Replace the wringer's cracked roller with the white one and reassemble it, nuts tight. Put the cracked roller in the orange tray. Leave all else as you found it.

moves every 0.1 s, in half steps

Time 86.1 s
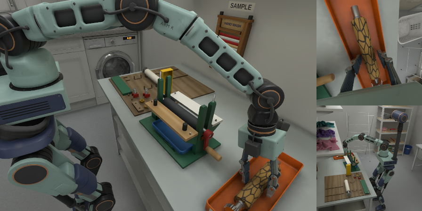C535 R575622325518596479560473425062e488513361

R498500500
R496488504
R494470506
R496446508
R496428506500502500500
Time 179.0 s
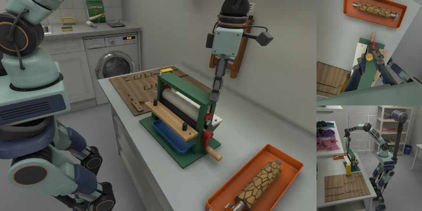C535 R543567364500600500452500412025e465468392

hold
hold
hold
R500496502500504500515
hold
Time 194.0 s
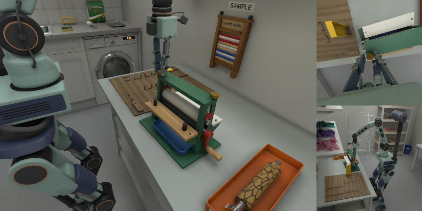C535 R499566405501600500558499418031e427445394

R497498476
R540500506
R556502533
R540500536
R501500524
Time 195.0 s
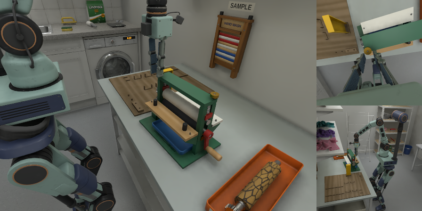C535 R498566402501600500558499419030e427445392

R556502533
R540500536
R503500524
R460500496
R444500469
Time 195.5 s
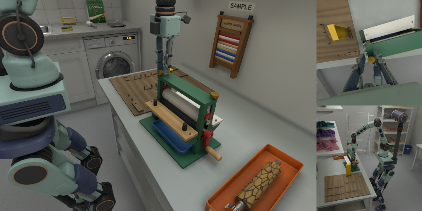C535 R503566407501600500558499419031e430446395

R454502465
R483500477
R503502488
hold
R500500500
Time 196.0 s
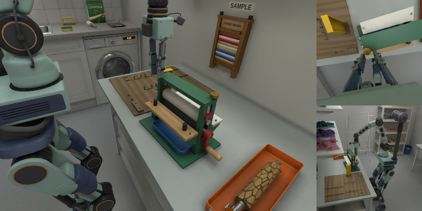C535 R498566402500600500558500418030e427445392

hold
hold
hold
R513500513e509506517
R525500523500500500470
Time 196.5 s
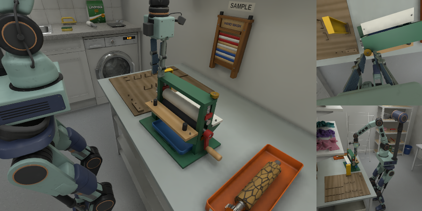C535 R499566404500600500558500418030e428445393

R519500519
R508500506
hold
hold
hold
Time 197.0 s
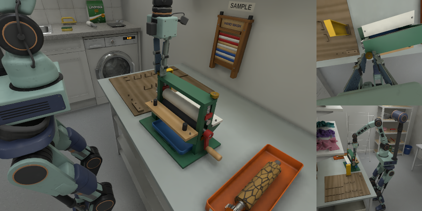C535 R501566405500600499558500418024e430446395

R502500502500508498500
R502500502500546498500
R502500502500586500500
R502500502500606500500
R502500502500612498500
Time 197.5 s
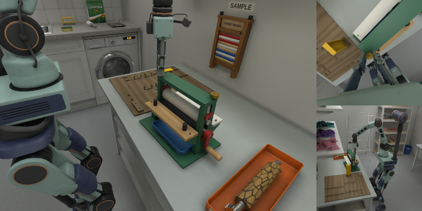C535 R501566405499600499501499400024e429447398

R502500502500616498500
R502500500500606500500
R500500502500568500500
R500500502500526500500
Re498502508
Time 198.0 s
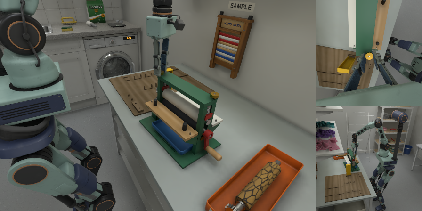C535 R501566405500600500443500418025e428447401

hold
hold
R500500502500546498500
R500500502500584498500
R500500502500562500500
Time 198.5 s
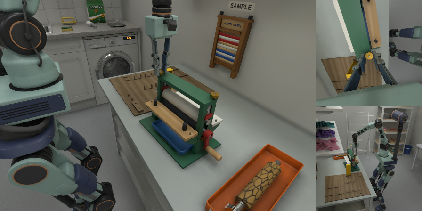C535 R501566405500600500418500442025e427448404

R502500500500524500500
hold
hold
R502500500500504500515
hold
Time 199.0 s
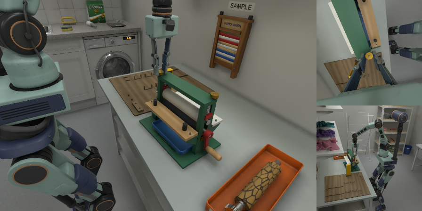C535 R501566405500600500416500446028e427448404

hold
hold
R498496500
R500478500
R500460502500500500536
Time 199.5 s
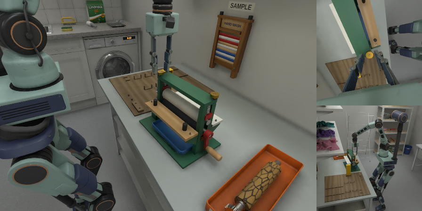C535 R501563405500600500415500447040e427448404

R503460520
R506474542
R512492571500502500500
R515506593
R515516601500504500500
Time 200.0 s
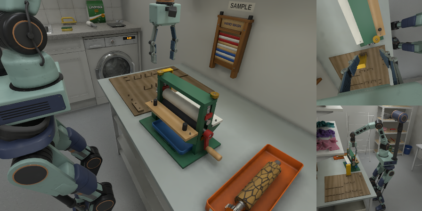C535 R504559422500600500414500448076e426449408

R515524601
R515532597
R515540593502502498500
R514552583502504498500e519544557
R511558563e519542551
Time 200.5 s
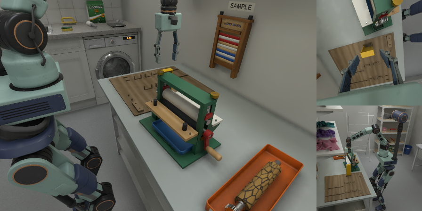C535 R508570447500600499413500451076e432460424

R506548536
R503532512
R500514500
hold
hold
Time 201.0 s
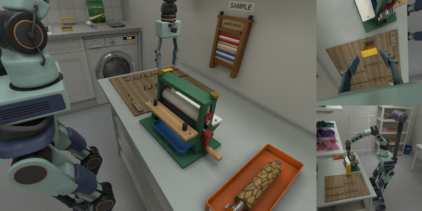C535 R509576450501600500413501451076e434464428

R500500500
R500504500
R500520498
R500536498500498502500
R500542498
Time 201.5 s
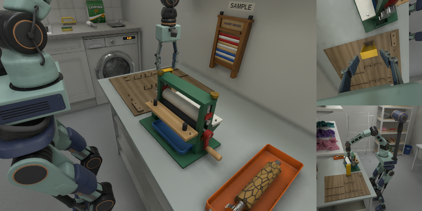C535 R509581450500600500413500450076e436466429

R500536498
R498522500
hold
hold
R500498498500500500472
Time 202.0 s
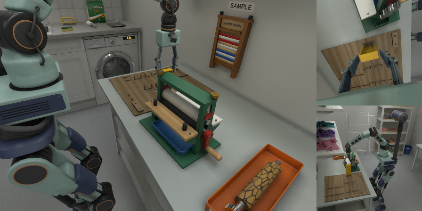C535 R508585450500600500413500450076e437468431

hold
R502500500
hold
hold
hold
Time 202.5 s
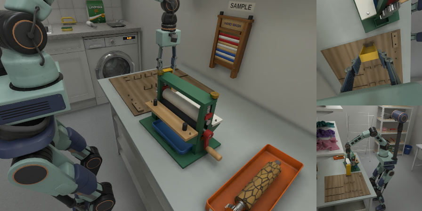C535 R509585450500600500413500450059e437468431

hold
hold
R500476500
R498450498
R493440480500498500500
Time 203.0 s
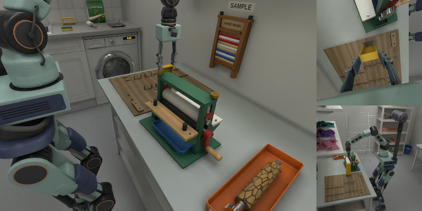C535 R508578449500600500414500450059e436465429

R486444457500496500500
R480452435500494500500
R474460418500492500500
R471472410500492502500
R471486408500494502500
